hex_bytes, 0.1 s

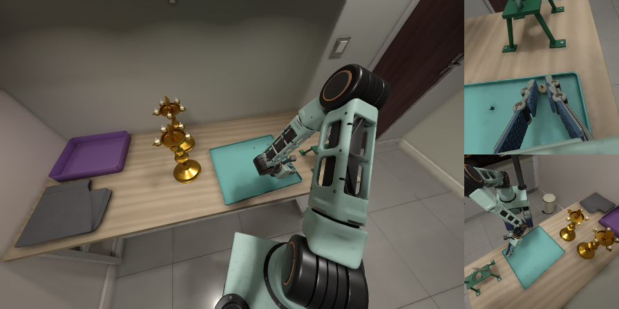R 311 685 444, 67 66 35, 46 0 -89, 17. Base. Camera 1504, 0 78 62, 100 0 0

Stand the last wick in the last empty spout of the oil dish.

84A7F177C8168007EDE3B800800800
